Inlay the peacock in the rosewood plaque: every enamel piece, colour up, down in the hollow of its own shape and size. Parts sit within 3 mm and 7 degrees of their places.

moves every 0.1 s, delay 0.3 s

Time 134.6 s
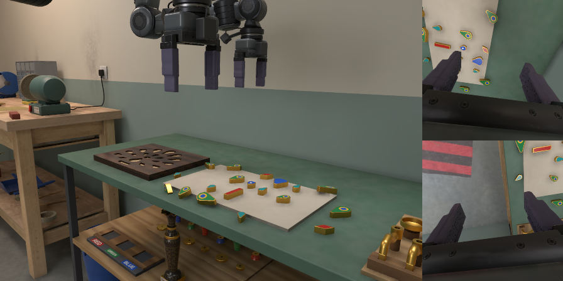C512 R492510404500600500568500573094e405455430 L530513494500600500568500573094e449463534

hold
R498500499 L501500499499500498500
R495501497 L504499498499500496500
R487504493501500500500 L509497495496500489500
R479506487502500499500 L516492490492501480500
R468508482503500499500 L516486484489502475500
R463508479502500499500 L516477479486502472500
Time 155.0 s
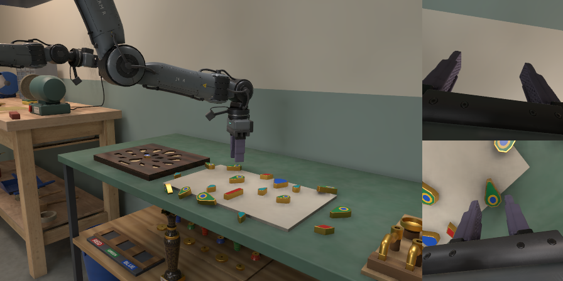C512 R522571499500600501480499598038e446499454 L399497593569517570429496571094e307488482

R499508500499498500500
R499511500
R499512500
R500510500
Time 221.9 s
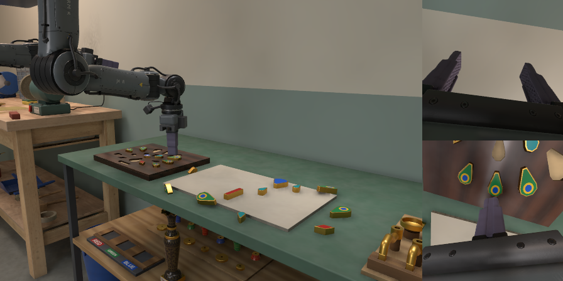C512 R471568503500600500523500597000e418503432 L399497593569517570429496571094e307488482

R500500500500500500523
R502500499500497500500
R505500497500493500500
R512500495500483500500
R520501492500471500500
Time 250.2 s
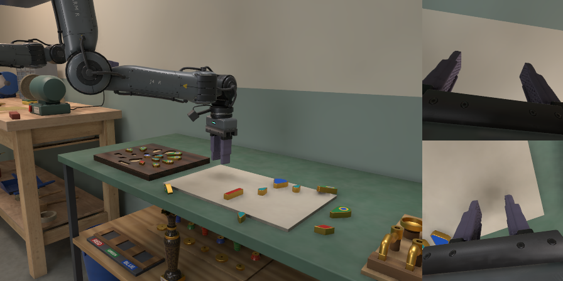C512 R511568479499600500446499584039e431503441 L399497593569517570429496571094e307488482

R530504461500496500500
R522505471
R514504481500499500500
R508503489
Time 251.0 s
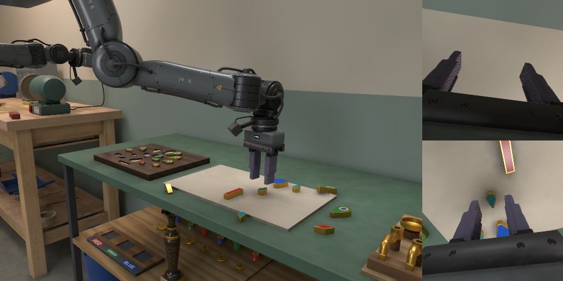C512 R534571447499600500437499578039e450499434 L399497593569517570429496571094e307488482

hold
R500502500500500500489
R499507500
R499510499
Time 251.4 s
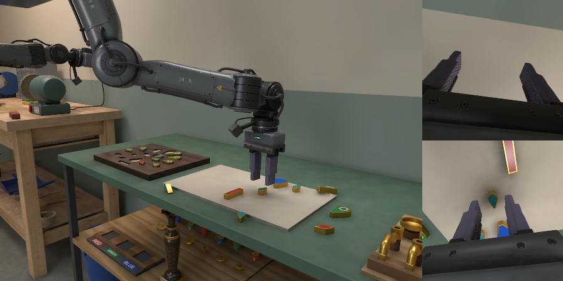C512 R534571447500600500437500577039e450499433 L399497593569517570429496571094e307488482

R500512499
R500512500
R500508500
R499504500
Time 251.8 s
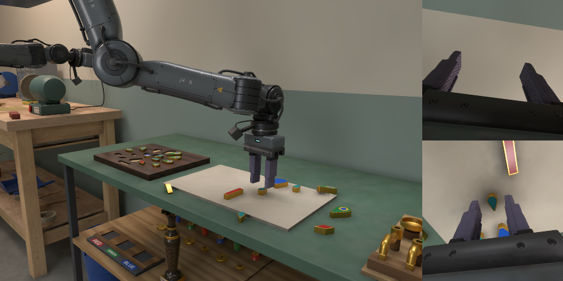C512 R534574447500600500437500577034e451498432 L399497593569517570429496571094e307488482

hold
hold
hold
R500500500500500500472
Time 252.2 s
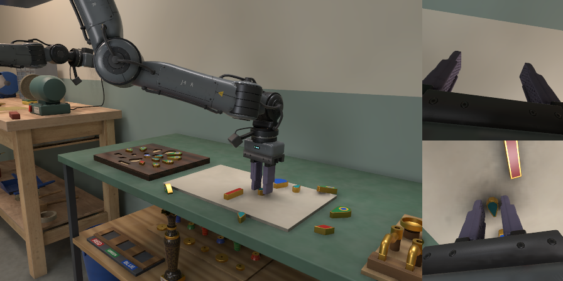C512 R534577447500600500437500577028e452498431 L399497593569517570429496571094e307488482

hold
hold
hold
hold
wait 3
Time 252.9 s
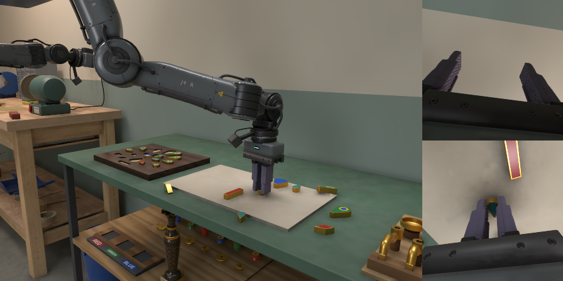C512 R534577447500600500437500577017e451498431 L399497593569517570429496571094e307488482

R500497500
R500491500
R499485503500501500500
R495482506500503500500
R487483514500507500500
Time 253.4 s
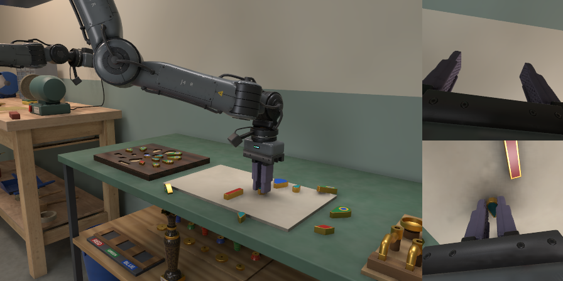C512 R534576447500600500437500577017e451498431 L399497593569517570429496571094e307488482

R475487525500513500500
R466492534500517500500
R461497539500519501500
R459500541500521501500
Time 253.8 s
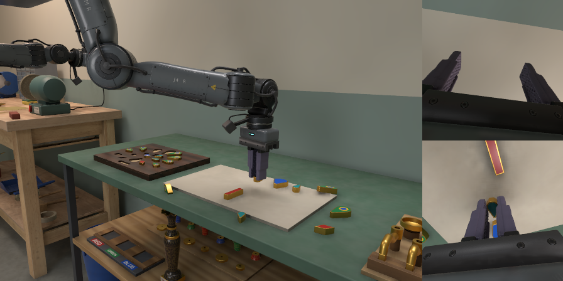C512 R530569451500600500443500582017e446500435 L399497593569517570429496571094e307488482

R459500541500521500500
R458500540500521500500
R457501539500521500500
R457501538500520500500
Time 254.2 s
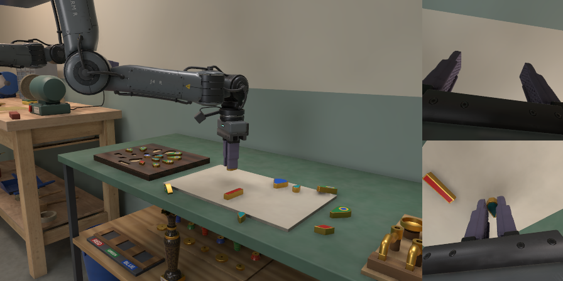C512 R513567469500600500471500596017e431503440 L399497593569517570429496571094e307488482

R456500538501520500500
R456500538501521500500
R456500537500521500500
R456500536500521500500
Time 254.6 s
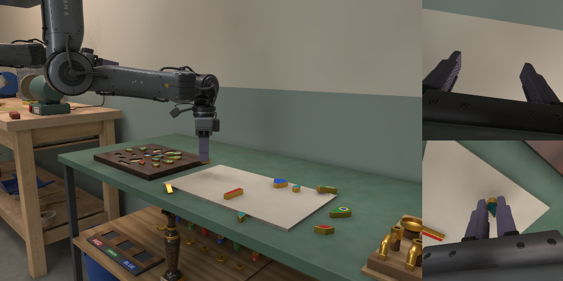C512 R494567487500600499503501600017e421503436 L399497593569517570429496571094e307488482

R454500536501521501500
R453500536501521501500
R454500536500521500500
R454500535500521500500
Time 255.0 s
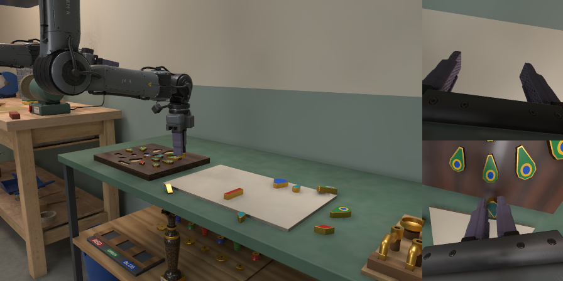C512 R474568504500600500535500594017e419503433 L399497593569517570429496571094e307488482

R453501534500520500500
R453502532500520500500
R457502529501519501500
R463503525501516501500
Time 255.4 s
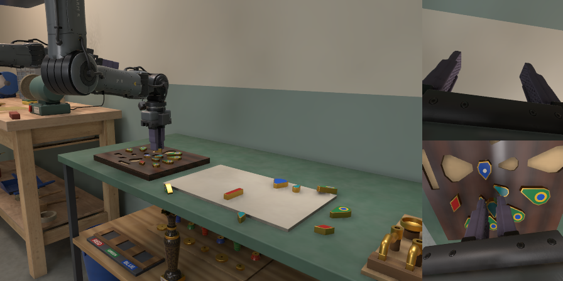C512 R453568520500600500564500577017e422503436 L399497593569517570429496571094e307488482

R471503519500512500500
R482502512500508500500
R491502506
R496501502500501500500
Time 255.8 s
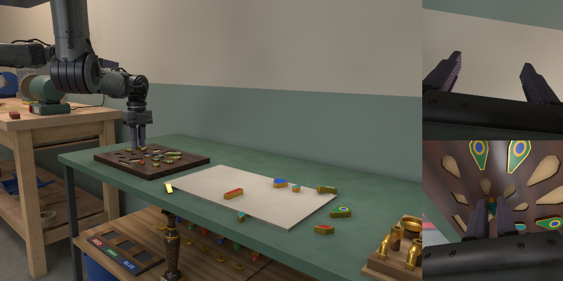C512 R435569533500600500582500558017e422503445 L399497593569517570429496571094e307488482

R499500501
hold
hold
hold
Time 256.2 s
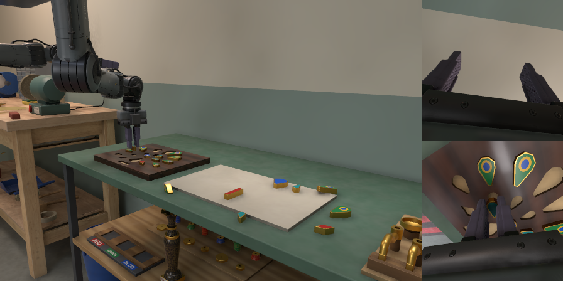C512 R431570535500600500585500553017e420503449 L399497593569517570429496571094e307488482

R500503500
R500507499
R500508499501500501500
R500508500e496500498
R500508500
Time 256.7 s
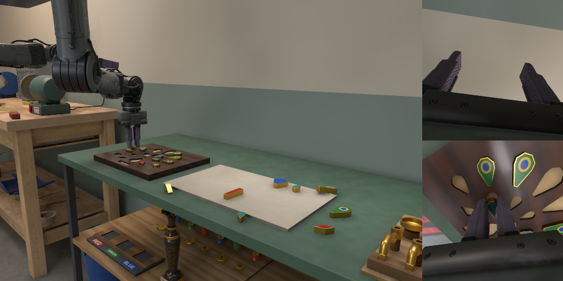C512 R431570535500600500585500553017e420503449 L399497593569517570429496571094e307488482

R500507500
R499506500500500500500
R500505500
hold
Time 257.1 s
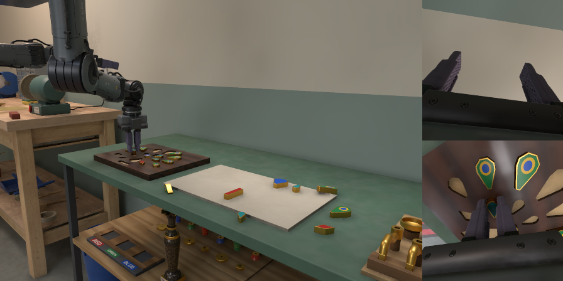C512 R432574535499600501585500553017e418502449 L399497593569517570429496571094e307488482

hold
R500501500500500500511
hold
hold
hold
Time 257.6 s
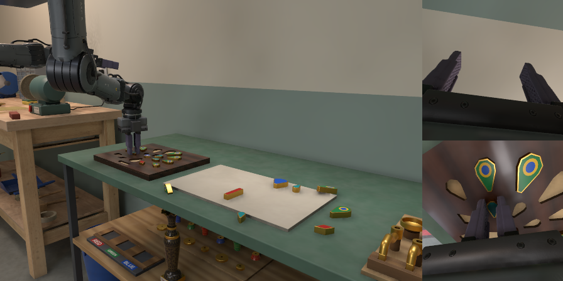C512 R431576535499600501585500553017e417502449 L399497593569517570429496571094e307488482

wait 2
R501499500
R501495500
R501489500
R504485498500498500500
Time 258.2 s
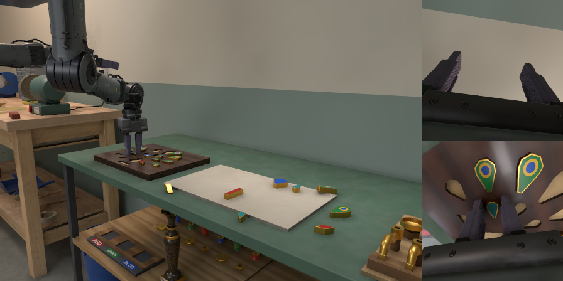C512 R431576535499600501585500553028e417502449 L399497593569517570429496571094e307488482

R511484494500495500500
R525487487500488499500
R539491479499481499500
R548496473499476500500
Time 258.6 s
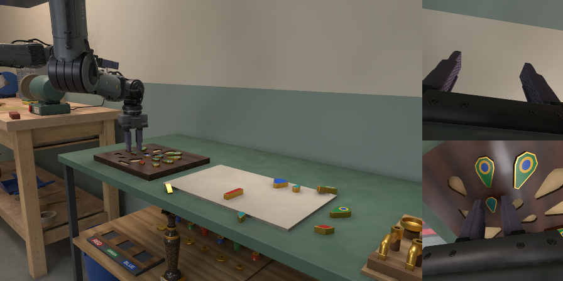C512 R432572535499600501584500554028e419503448 L399497593569517570429496571094e307488482

R551499470500474500500
R550500466500474500500
R549500464500474500500
R548500463500473500500
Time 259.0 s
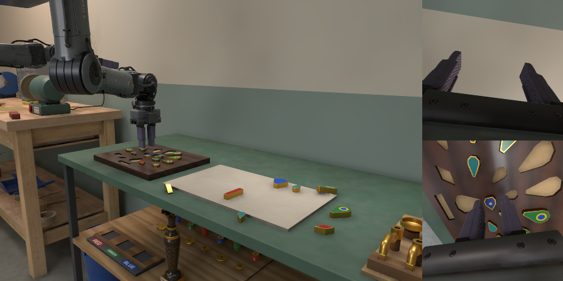C512 R448568526500600500567500575028e423503440 L399497593569517570429496571094e307488482

R546500461500473500500
R543500458500474499500
R542501456500474499500
R540501454499474500500
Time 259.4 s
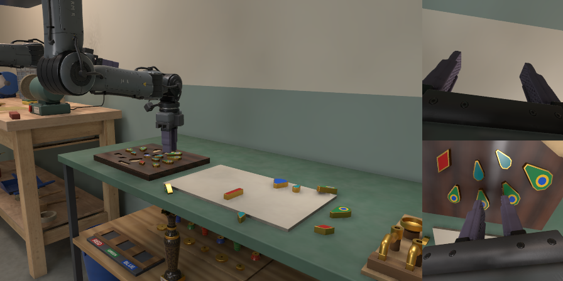C512 R470568510499600500531500595028e420503435 L399497593569517570429496571094e307488482

R538500453499474500500
R535499451500473499500
R533500449500473499500
R530501447500474500500
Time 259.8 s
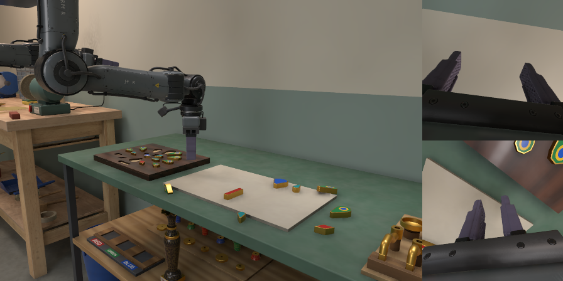C512 R488568490499600500491500600028e417503435 L399497593569517570429496571094e307488482

R528500446500474500500
R525499445499474500500
R523500443499474500500e522499495
R520502442500473500500e524499490
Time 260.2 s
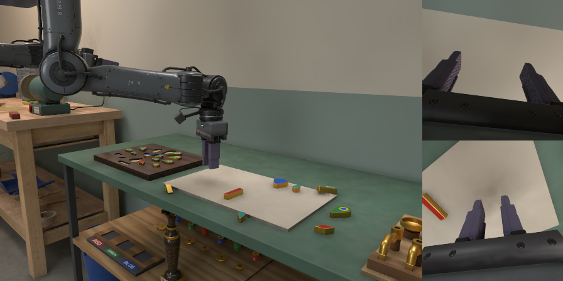C512 R503568467500600501451499587028e419503438 L399497593569517570429496571094e307488482

R517503442500474499500e524498484
R514505445499476500500e522497477
R511506450499478500500e519495472
R508507460500482500500
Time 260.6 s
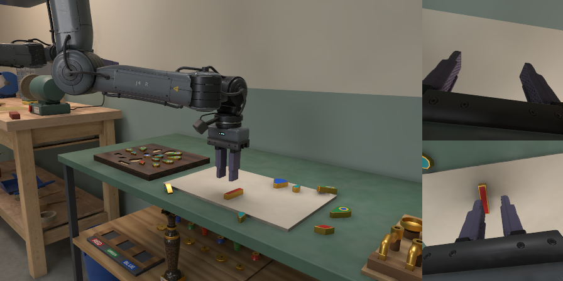C512 R512568441500600501420499560028e428503436 L399497593569517570429496571094e307488482

R505507471500487500500
R503506484500493500500
R501504493500497500500
R500502498
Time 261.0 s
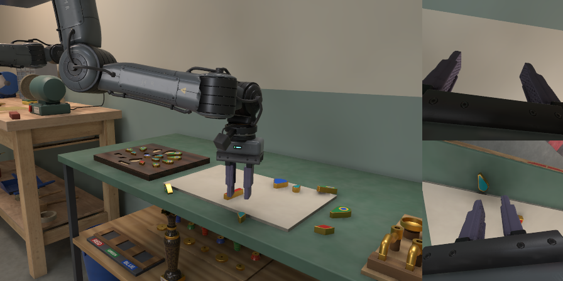C512 R517571419500600500405500531028e437501425 L399497593569517570429496571094e307488482

hold
hold
hold
R500504500
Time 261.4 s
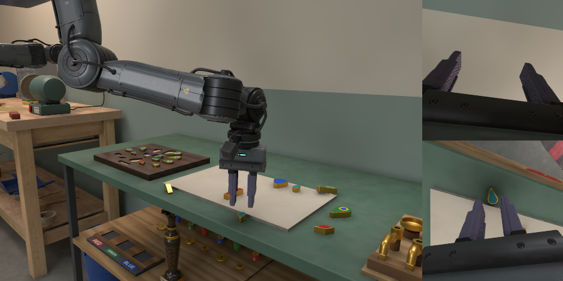C512 R518573415500600500403500524028e438500420 L399497593569517570429496571094e307488482

R500509500499499500500
R500512500
R500512500500500499500
R500509500
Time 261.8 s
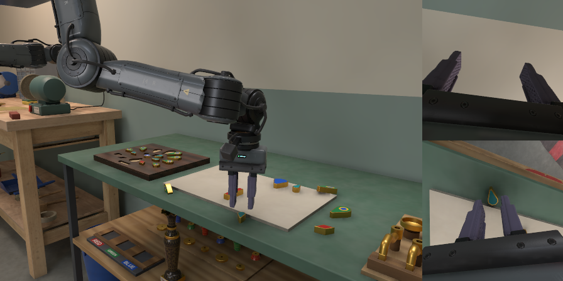C512 R518574415500600500403500524028e438500420 L399497593569517570429496571094e307488482

R500506500
hold
hold
hold
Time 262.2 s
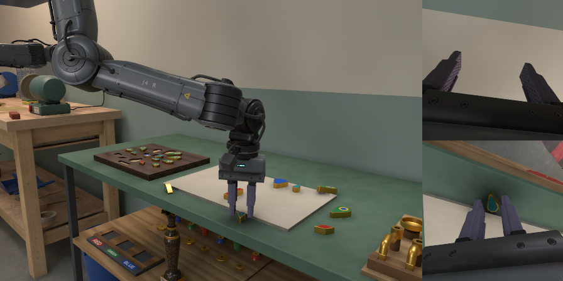C512 R518579415500600499403500523028e438499416 L399497593569517570429496571094e307488482

R500500500500500500472
hold
hold
hold
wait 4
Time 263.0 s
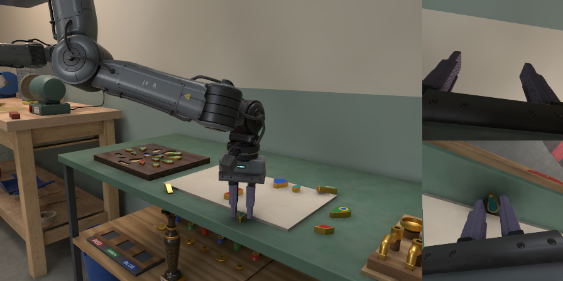C512 R518579415500600500403501523018e438498415 L399497593569517570429496571094e307488482

R500496500
R500489500
R499483503
R499479508500501500500
R496480520500502501500
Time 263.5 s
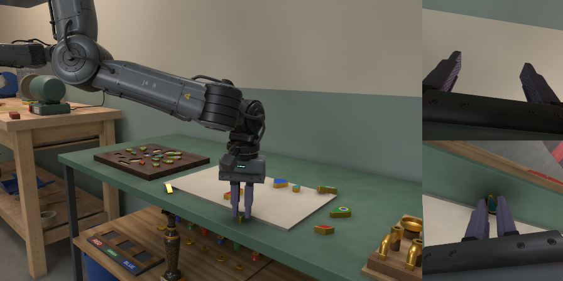C512 R518578415500600499403501523017e438499416 L399497593569517570429496571094e307488482

R492485535500504501500
R488491548500505500500
R485497554500506500500
R483500556500507500500
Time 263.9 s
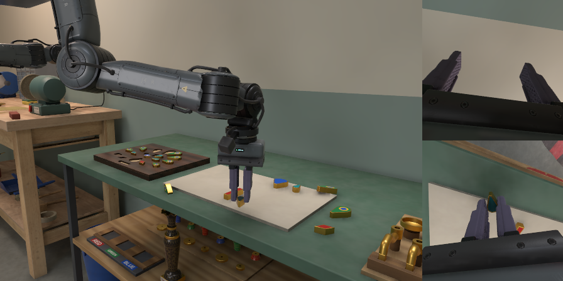C512 R517570419500600500403500525017e437501424 L399497593569517570429496571094e307488482

R482500555500506500500
R479500555501506500500
R477501555501506500500
R476501554500506500500
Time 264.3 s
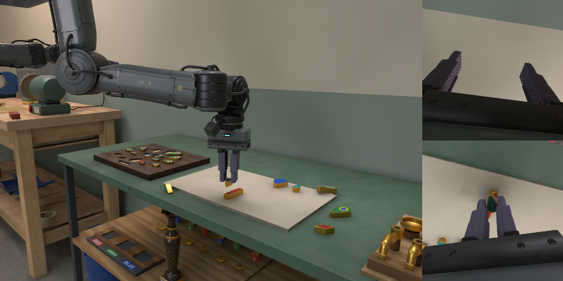C512 R510568445500600499406501535017e427503435 L399497593569517570429496571094e307488482

R475500553500506500500
R473500552501507501500
R470500551501507501500
R468500550501506500500
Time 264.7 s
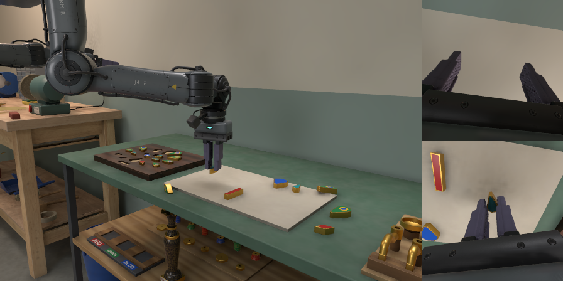C512 R501568467501600499409501542017e423503436 L399497593569517570429496571094e307488482

R467500549500506500500
R466500548500506500500
R465500547501506500500
R462501545501506500500
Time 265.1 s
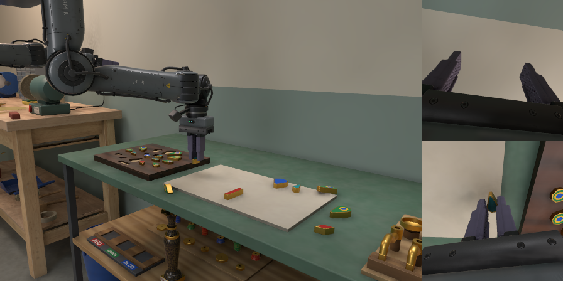C512 R489568490500600500414500552017e421503436 L399497593569517570429496571094e307488482

R461501544500506500500
R461501542500506500500
R463502538501506501500
R467503531501505501500
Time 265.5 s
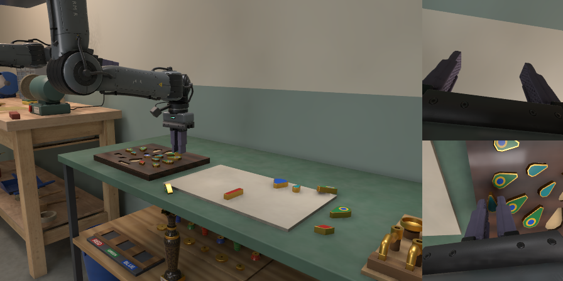C512 R473568511500600500420500560017e424503438 L399497593569517570429496571094e307488482

R475503523500503500500
R484502514500502500500
R492502507
R496501503
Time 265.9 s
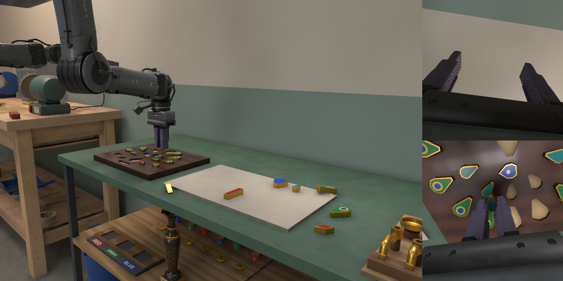C512 R457569529500600500425500567017e427503445 L399497593569517570429496571094e307488482

hold
hold
hold
R501503500
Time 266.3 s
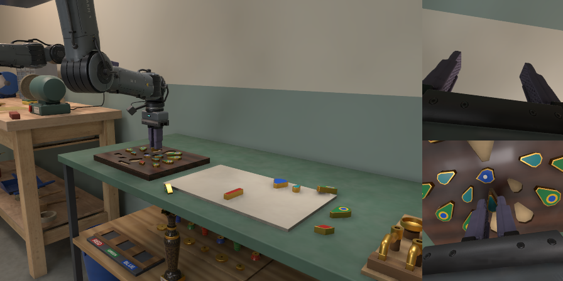C512 R452570533500600500427500568017e428503447 L399497593569517570429496571094e307488482

R501506501
R501508501
R501508500
R500507499
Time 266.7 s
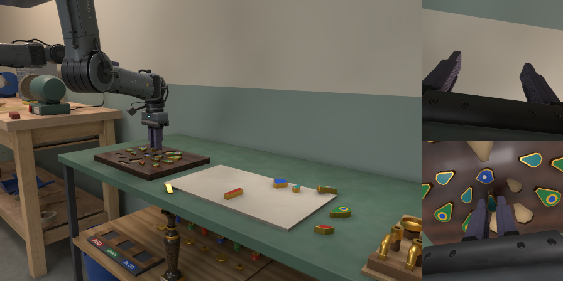C512 R452571533500600500427500568017e428503447 L399497593569517570429496571094e307488482

R500507500
R500506500
R500504500
R500502500
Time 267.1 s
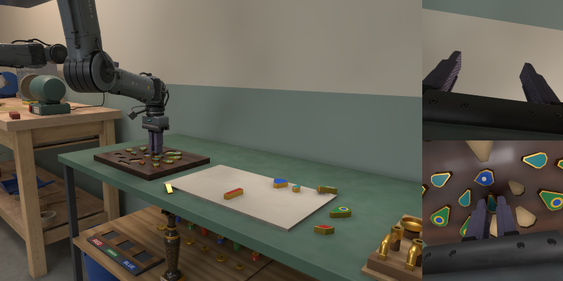C512 R452574533500600500427500568017e429502448 L399497593569517570429496571094e307488482

hold
hold
R500500500
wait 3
R500500500500500500510
R500500500500500500507
hold
hold
R500498500
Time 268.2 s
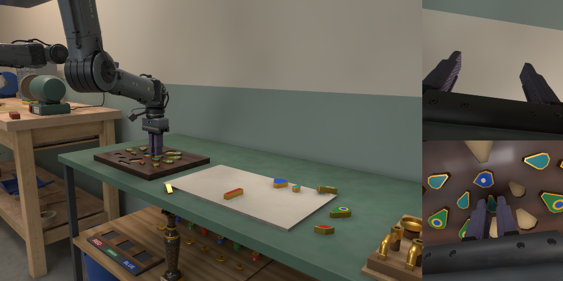C512 R452576533500600500427500568017e429502448 L399497593569517570429496571094e307488482

R500494500
R502490499
R505486495
R511486489
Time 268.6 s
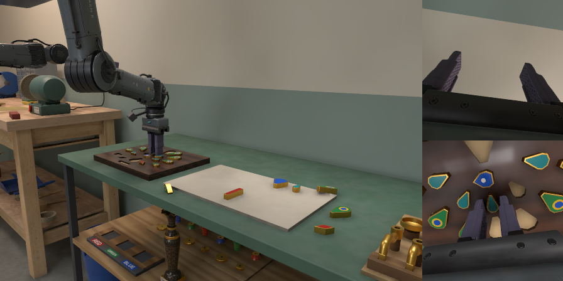C512 R452575533500600500427500568024e429502448 L399497593569517570429496571094e307488482

R522489477
R532492467500501500500
R538496460
R539500457
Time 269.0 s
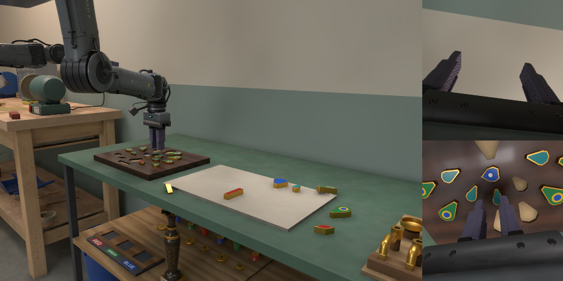C512 R455570531500600500427500568024e427503446 L399497593569517570429496571094e307488482

R538501456
R537500455500501499500
R537500455
R536500454499501500500
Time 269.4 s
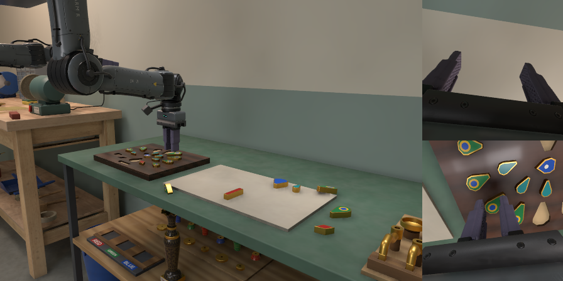C512 R470568513500600500427500569024e423503438 L399497593569517570429496571094e307488482

R535500453
R534500452500501500500
R533500451
R532500451499501499500
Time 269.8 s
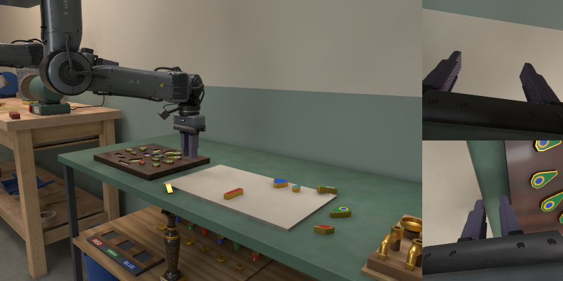C512 R486568493500600500428500569024e420503435 L399497593569517570429496571094e307488482

R531501451
R529502451500501500500
R527503454500501500500
R523505459
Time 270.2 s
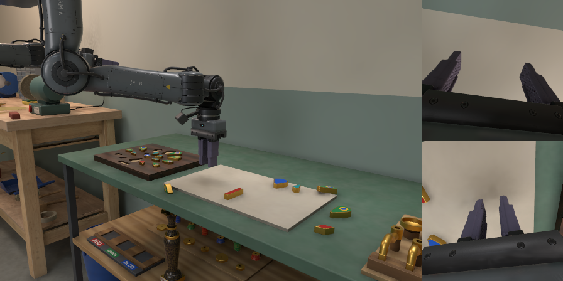C512 R501568471500600500429500570024e420503437 L399497593569517570429496571094e307488482

R517505468
R511504478
R506503488
R503502495
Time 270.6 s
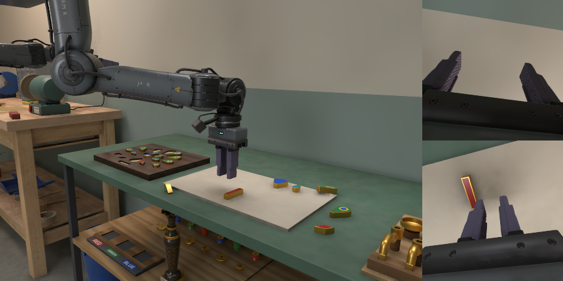C512 R513569450500600500430500571024e427503437 L399497593569517570429496571094e307488482

hold
hold
R500504500500501500500
R500509500
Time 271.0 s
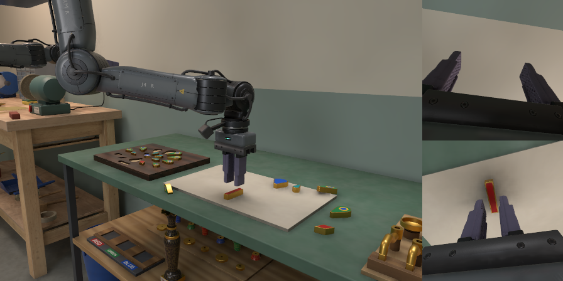C512 R516571443500600500430500571024e430503435 L399497593569517570429496571094e307488482

R499512500
R499513500
R500510499
R500506500e503499493
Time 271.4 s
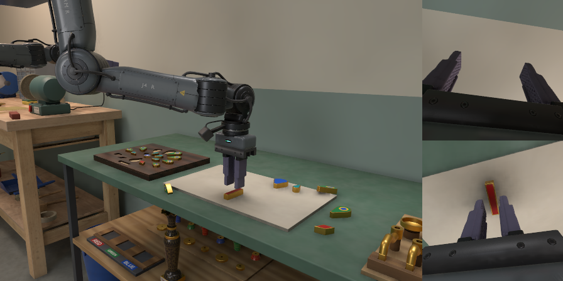C512 R516573443500600500430500572024e430503433 L399497593569517570429496571094e307488482

hold
hold
R500500500
hold
